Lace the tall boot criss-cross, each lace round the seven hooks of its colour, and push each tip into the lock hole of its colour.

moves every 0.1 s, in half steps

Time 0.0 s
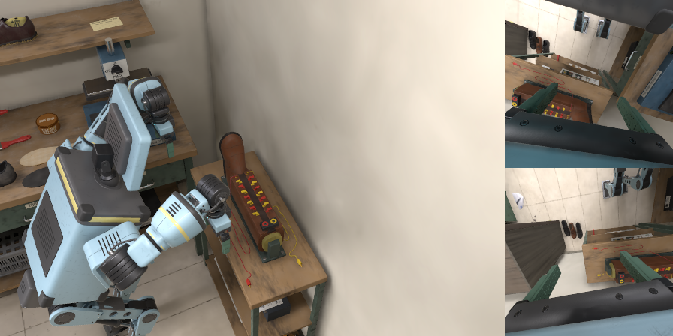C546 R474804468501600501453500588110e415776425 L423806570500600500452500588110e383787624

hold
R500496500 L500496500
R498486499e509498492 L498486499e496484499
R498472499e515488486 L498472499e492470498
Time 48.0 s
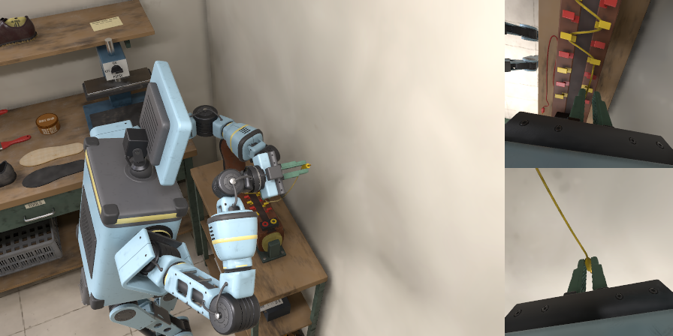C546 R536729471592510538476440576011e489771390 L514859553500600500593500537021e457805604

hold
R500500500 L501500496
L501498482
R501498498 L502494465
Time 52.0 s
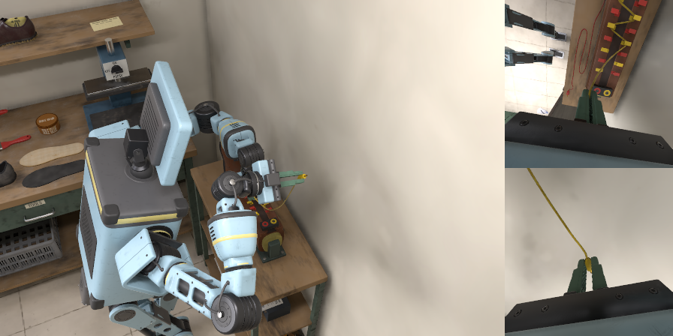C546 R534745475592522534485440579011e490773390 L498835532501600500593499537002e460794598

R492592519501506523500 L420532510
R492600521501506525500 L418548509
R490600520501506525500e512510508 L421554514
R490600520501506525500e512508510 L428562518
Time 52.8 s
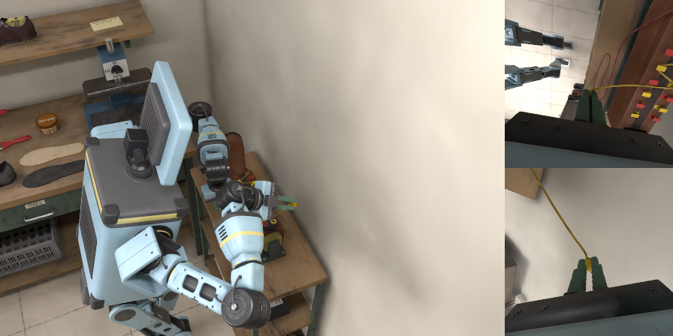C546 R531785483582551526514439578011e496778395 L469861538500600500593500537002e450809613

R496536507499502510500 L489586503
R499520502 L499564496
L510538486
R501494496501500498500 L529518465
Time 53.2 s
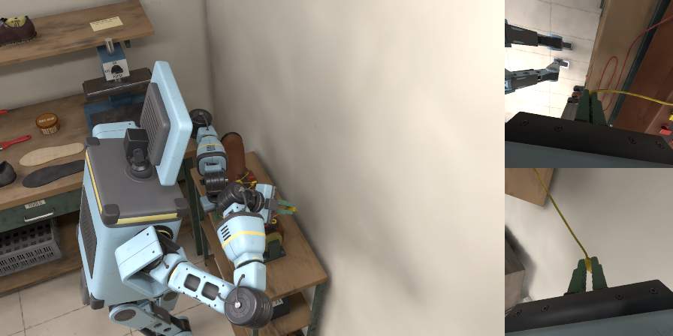C546 R531790484580555525517440578011e497779396 L468875538500600500593500537002e449818612

R502484494501500496500 L546506443e542500442
R505470491500498492500 L562500437e547494433
R505460489501496490500 L571498444e540494435
R505452489501496488500 L566496455
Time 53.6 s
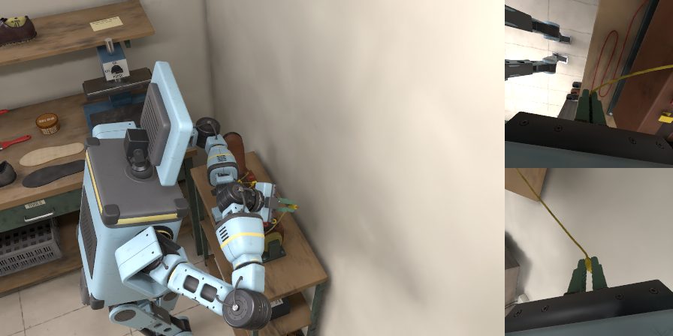C546 R532784482582550526513439578011e496778394 L480876525499600500593501537002e458817599

R506448487500496487500 L553490470
R506446487500496485500e484490485 L534468483
R506442487500496485500 L521440494
R506440485500496485500 L520420504
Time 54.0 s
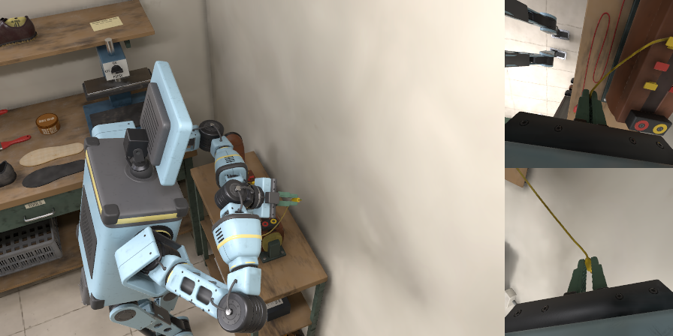C546 R533772479586542529504438578011e493776391 L489869521500600500593500537002e462813593

R506442485500496485500 L525414514
R506444487500496485500 L532416526
R505452489500496487500 L538428534
R505462491499498489500 L553444539
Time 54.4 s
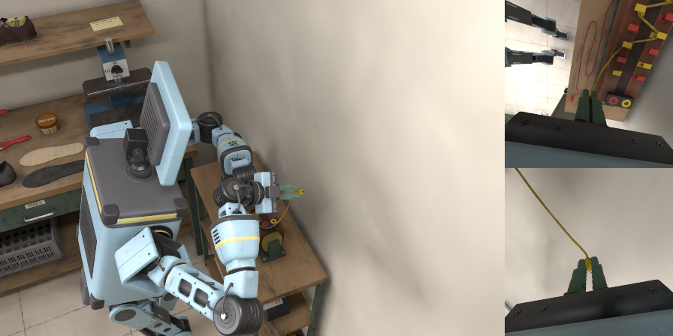C546 R534760476589533531495438578011e491776390 L496851526500600500593500537002e462804594

R502474492500498492500 L569460541
R501494496501500498500 L578480546
R500514500499502504500 L578492552e503486497
R498532508500502508500e501500502 L576506560e501492498
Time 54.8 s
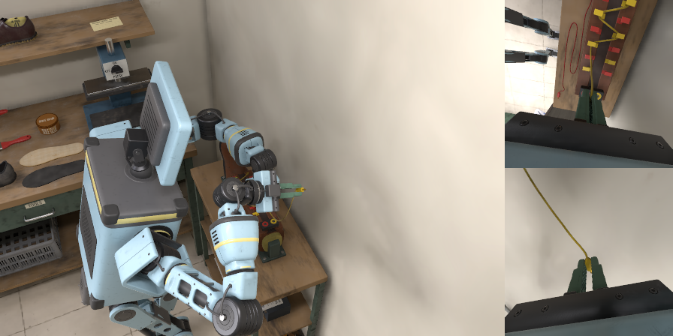C546 R534758475590531531494439579011e491776389 L512846536499600500593501537002e462800594

R497546512501502511500e501500502 L571520565e501504498
R494560515502504515500 L562536566e500512500
R494576515501506519500 L552552563
R493576517500506521500 L543562559
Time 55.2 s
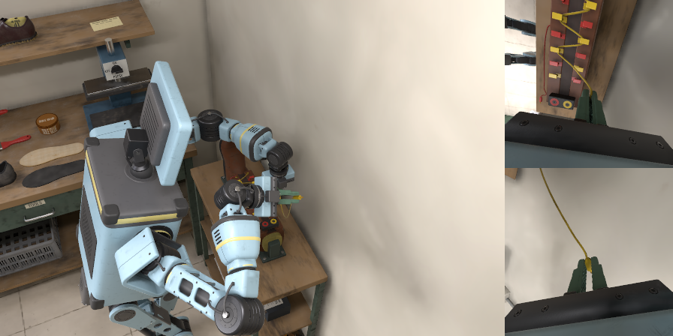C546 R533771478587540529503438578011e492777390 L526853550499600500593501537002e463802593

R494570515499504518500 L531572551
R494556513500504515500 L518580537499500498500
R495542509500504513500 L510584522
R496526505 L505568506
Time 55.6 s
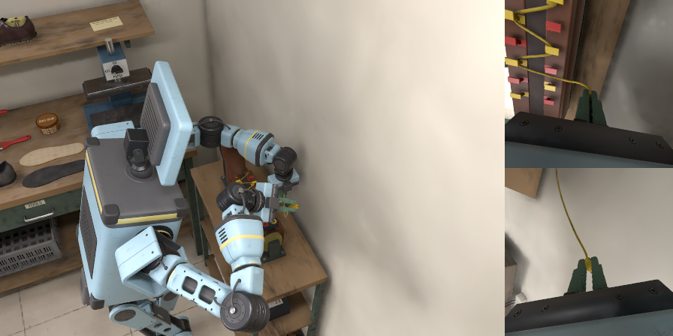C546 R532784481582550526513438578011e495779393 L530870558500600499593500537002e462811593

R498512501 L501544488
R499496498 L501522461e510504472
R501486496499498498500 L502506438
R504476495500498494500 L496496436
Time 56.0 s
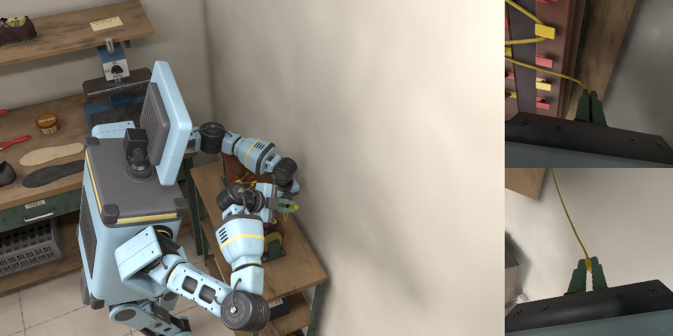C546 R532783481582551526513439578011e495779393 L531876551500600500593500537002e463813588

R504472493500498492500 L489492447
R504460493501498490500 L489466466
R505450491500496487500e488490492 L489442480499500502500
R503444488500496485500e483486487 L478432491
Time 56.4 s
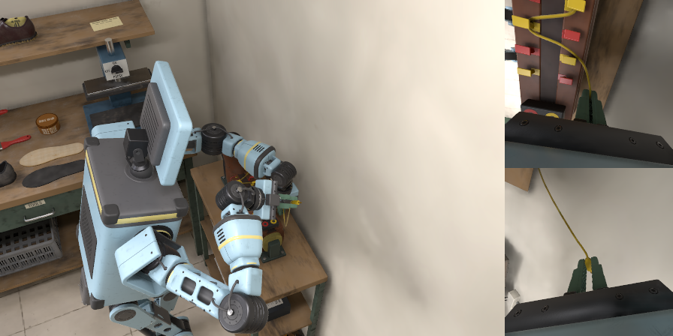C546 R533775479585544528506438578011e493777392 L529869543500600500593500537002e465811586

R504442487501496484500e486492490 L461438492
R507422483500494479500e485492487 L457452489
R510416482498494479500 L458476488500500500524
R506440487500496485500 L476486491
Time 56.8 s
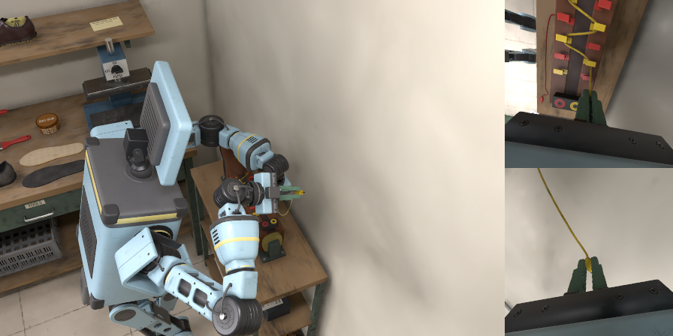C546 R534759476589532531494438579011e490775389 L520858540501600500593499537005e463806592

R504482495 L490500497501500502500
hold
L501500496
R500498500 L499500477
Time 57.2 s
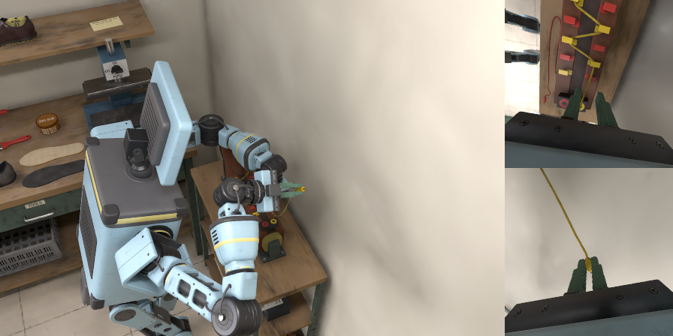C546 R535757475590530532493438578011e490775389 L519858540500600500593500537026e463806592

L498498456
R501498498 L506488437
R501498496501500498500 L514478431e520480439
L514472439
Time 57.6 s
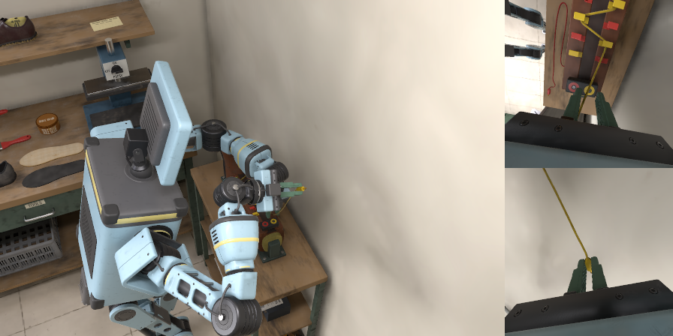C546 R535756475590530532493438578011e490775389 L520856527500600500593500537026e466805582

L511472455
L505482476
hold
hold
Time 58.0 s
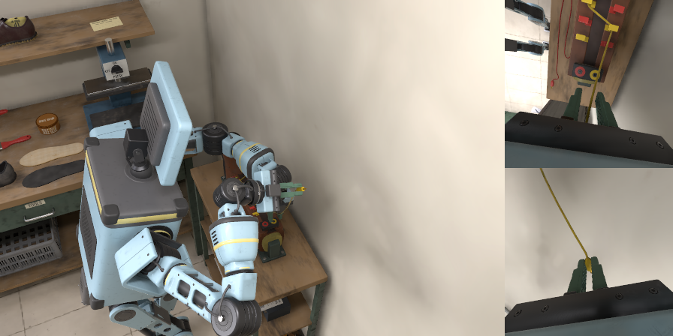C546 R535756474590529532492438578011e490776388 L522852521500600500593500537026e468802576

L502500501498500499474
hold
L500500500500500500500
hold
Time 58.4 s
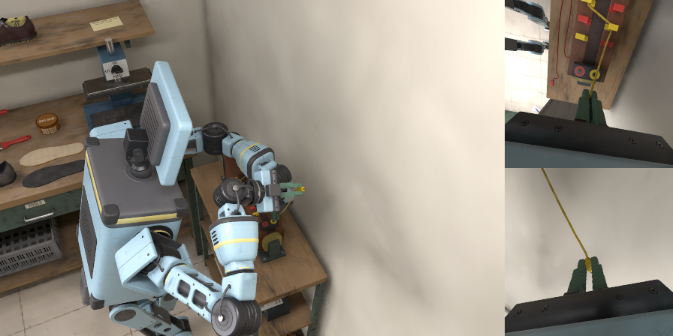C546 R535756474590529532492438578011e490776388 L522852521500600500593500537002e468802576

R499502502
R498512508499500504500
R497522512500502506500
R500518508
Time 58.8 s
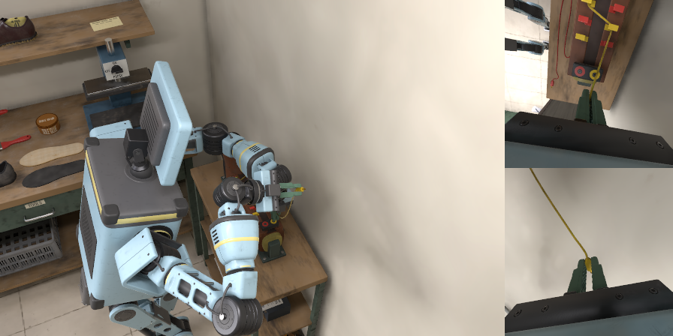C546 R534759476590531531494438578011e491775389 L522852521500600500593500537002e468802576

R501508504499500502500
hold
R498498499
hold
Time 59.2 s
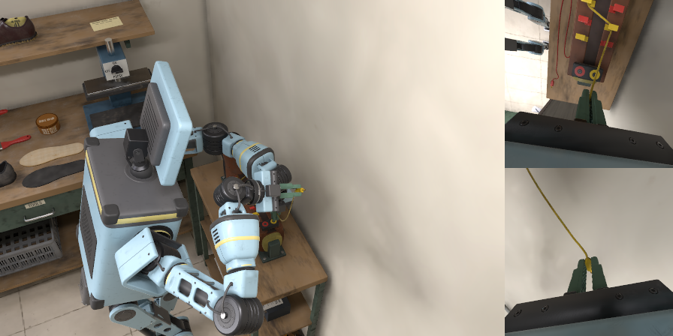C546 R534760476589532531495438578011e491775390 L522852521500600500593500537002e468802576

hold
hold
hold
hold
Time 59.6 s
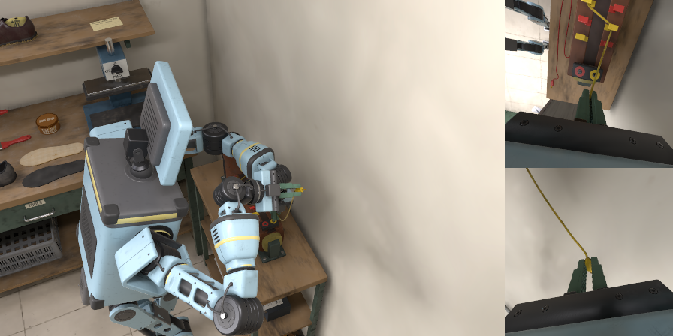C546 R534759476589532531495438578011e491775390 L522852521500600500593500537002e468802576

hold
hold
R505520506499502504500 L483496509
R507538511500504508500 L461490520
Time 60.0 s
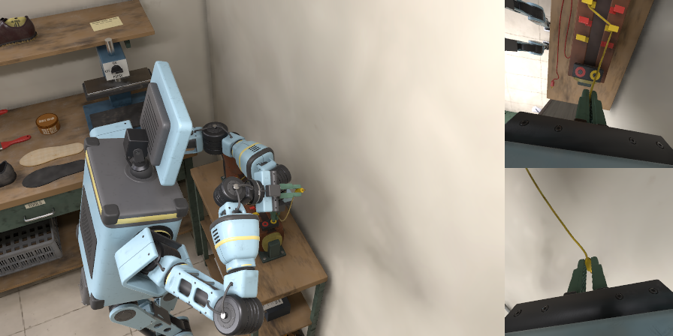C546 R534761477589533531496438579011e491776390 L520851522500600500593500537002e467802578

R506546514501504511500 L441484530
R506548514500504513500 L428480533
R506560514500504515500e510506509 L424494523501500502500
R506576516501506519500e513508512 L429514514
